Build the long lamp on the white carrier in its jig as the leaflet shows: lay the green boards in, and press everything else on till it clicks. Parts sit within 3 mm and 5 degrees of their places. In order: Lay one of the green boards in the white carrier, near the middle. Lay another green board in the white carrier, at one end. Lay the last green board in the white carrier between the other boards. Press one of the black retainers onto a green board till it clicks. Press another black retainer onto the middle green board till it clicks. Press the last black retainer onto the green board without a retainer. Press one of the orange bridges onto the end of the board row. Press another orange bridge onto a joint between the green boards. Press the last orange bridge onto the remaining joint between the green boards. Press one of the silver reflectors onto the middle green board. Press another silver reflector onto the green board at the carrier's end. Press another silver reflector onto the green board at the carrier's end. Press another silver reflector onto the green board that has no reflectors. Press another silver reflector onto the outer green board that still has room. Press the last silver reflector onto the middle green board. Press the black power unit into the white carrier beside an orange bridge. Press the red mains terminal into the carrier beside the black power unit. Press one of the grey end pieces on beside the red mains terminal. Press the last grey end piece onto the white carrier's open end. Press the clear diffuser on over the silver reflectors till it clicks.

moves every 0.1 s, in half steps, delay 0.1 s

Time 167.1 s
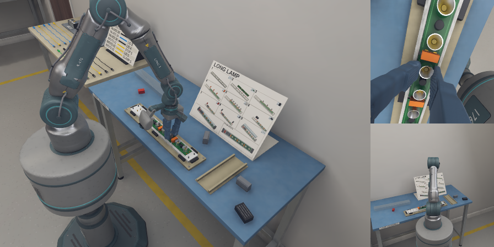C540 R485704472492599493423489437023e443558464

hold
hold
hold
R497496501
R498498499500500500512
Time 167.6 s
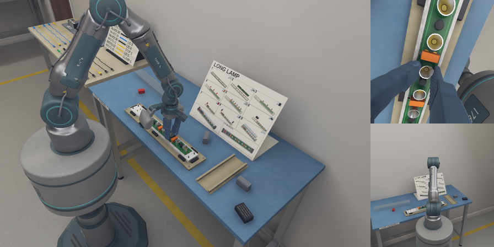C540 R485703472492599493423489437023e442558464

R498498499
hold
hold
hold
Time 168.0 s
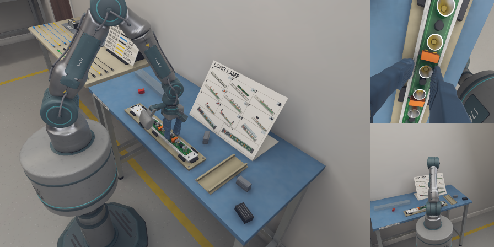C540 R485704472491599493423489437035e443558464

hold
R495498497
R493494496
R495478497
R498466495501500498509
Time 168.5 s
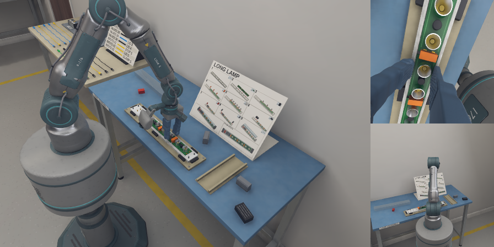C540 R484703471491599493423489437035e442558464

R511466477501502498500
R529474454500504500500
R549482431500506500500
R560486414500506500500
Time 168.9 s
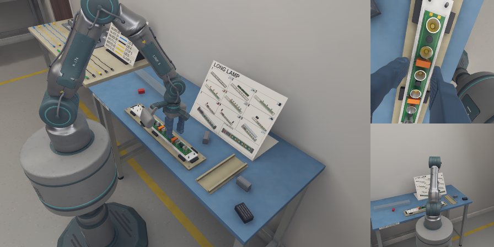C540 R489697464492599494422490439044e439555459

R564490405500508500500
R564494405499508497500
R566498405499508497500
R564498405499508497500
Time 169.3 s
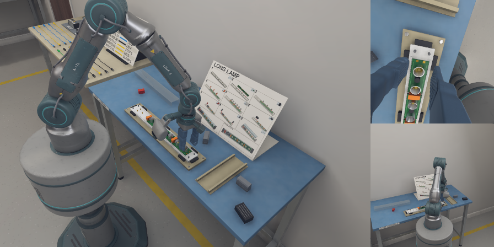C540 R503695444492600495418491443044e445558449

R564500405499508497500
R564500405499508497500
R566502405498508499500
R566502405498508499500
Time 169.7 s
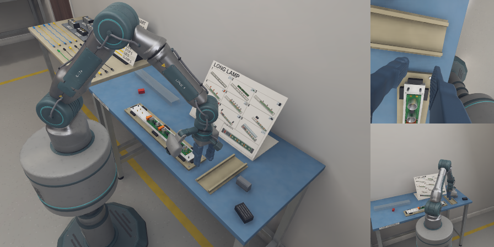C540 R518696423492600496415491448044e453565439

R566504405499508497500
R564504405499508497500
R564506405499508497500
R565508407499508497500
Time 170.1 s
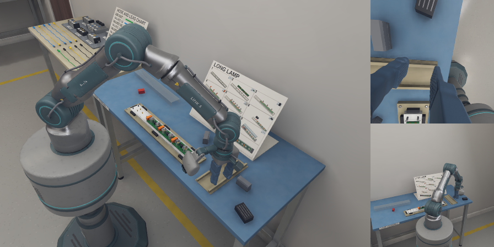C540 R533697402492600497412492453044e462576428

R565514407499508497500
R564518411497508496500
R550524429497506496500
R532526453499504497500
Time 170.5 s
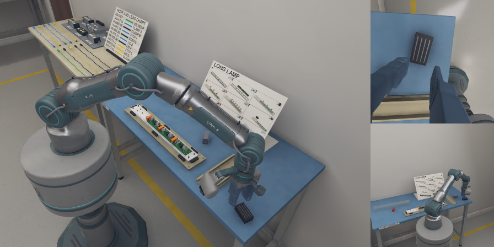C540 R547700382493600497409492459044e471593417

R513518478
hold
hold
hold
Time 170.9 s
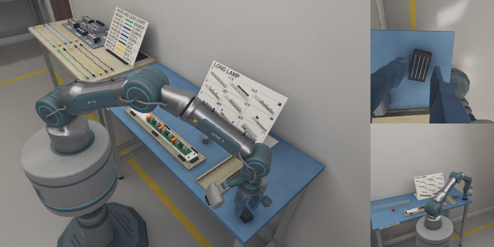C540 R550704378493600498409493460044e474601413

hold
hold
R500504500500498500500
R502512501501496498500
R502520501
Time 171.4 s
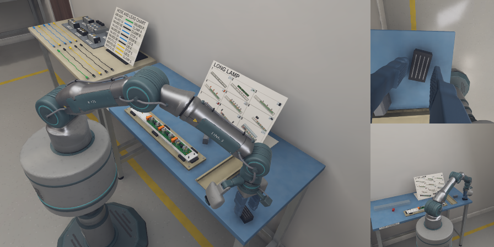C540 R550704378493600497409493459044e474601413

R500520500
R499516502
R501510503
R501502503
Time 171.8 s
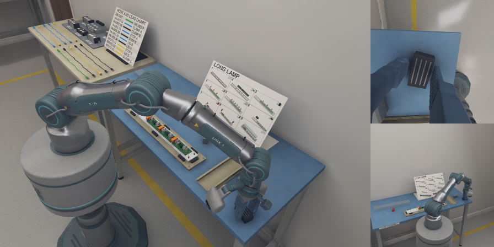C540 R551709378494600498409494458044e475604413

hold
R497496501
R497498501500500500460
R497498501500500500460
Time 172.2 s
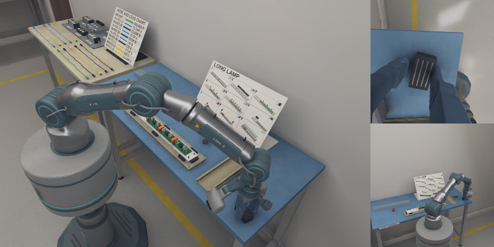C540 R552710378494600498409494458044e476605413

R497496501500498500460
hold
R496496500500500500490
R496496500500502500490
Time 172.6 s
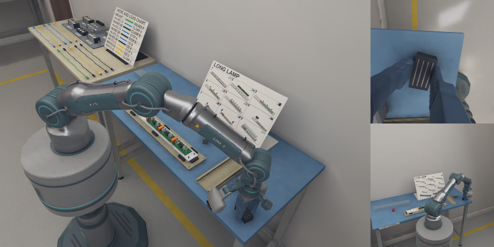C540 R552710378494600497410493457035e476605413

R498496499500500500490
hold
hold
hold
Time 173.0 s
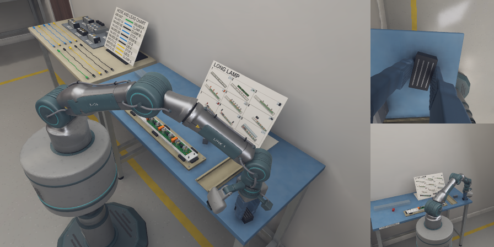C540 R552710378494600497410493457035e476605413

hold
hold
hold
R496496500
R495494502
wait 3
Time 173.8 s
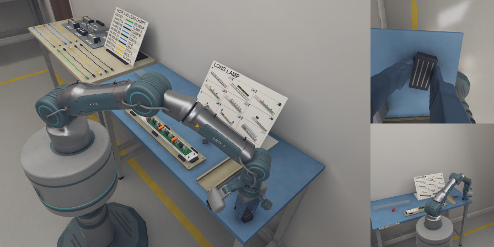C540 R552710378494600497410493457035e476605413

R497482501
R494466504
R479460521
R462462542500498500500
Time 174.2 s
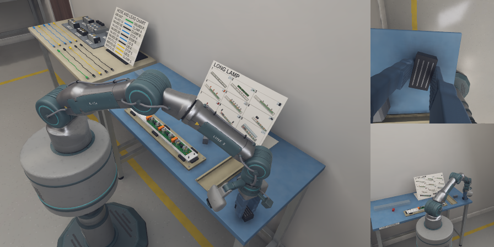C540 R551706378494600497410493457035e475603414

R443462566500496500500
R429462581500494500500
R425466590500492500500
R424472592501494503500
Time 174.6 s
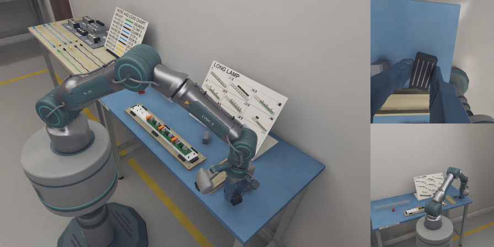C540 R541699392495600497411494455035e467585421

R425480595501494503500
R425482595502494501500
R425486595502494501500
R427488596501494503500
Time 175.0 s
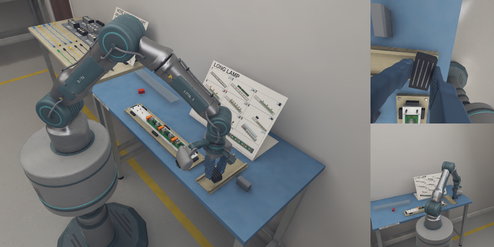C540 R525695412495600496413494451035e457569432

R428492598501492503500
R428494598502492501500
R428494598502494501500
R430494597502494501500
